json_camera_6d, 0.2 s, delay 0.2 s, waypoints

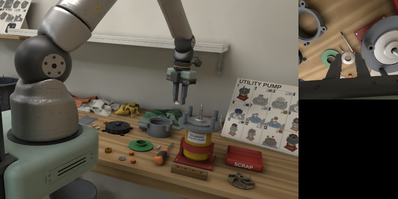R 116 3 987, -6 96 26, 69 23 -69, 27. Base. Camera 448, 7 -97 -25
{"arm": {"position": [0.116, 0.003, 0.987], "rotation": [0.724, -0.133, 0.677, 0.687, 0.231, -0.689], "gripper": 0.027}, "base": [0.000, 0.000, 0.000]}

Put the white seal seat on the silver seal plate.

{"arm": {"position": [0.180, -0.012, 0.906], "rotation": [0.804, -0.100, 0.586, 0.591, 0.245, -0.769], "gripper": 0.000}, "base": [0.000, 0.000, 0.000]}
